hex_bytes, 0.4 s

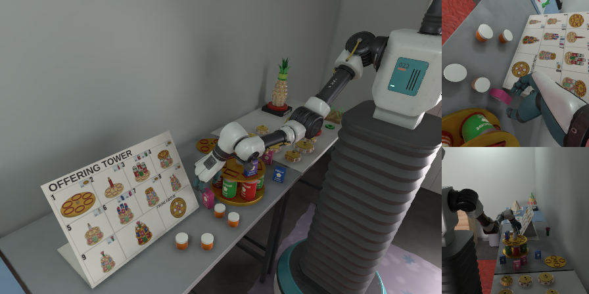R -5 623 798, 1 91 42, -80 26 -55, 37, tips 15 21 125, 24 72 125, 6 73 126, -10 40 66, -22 39 60. Base. Camera 721, 3 50 86, 100 -6 0

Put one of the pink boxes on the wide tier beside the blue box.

8968759B58008008009C8800800800800800800800800800800800800800800800800800800
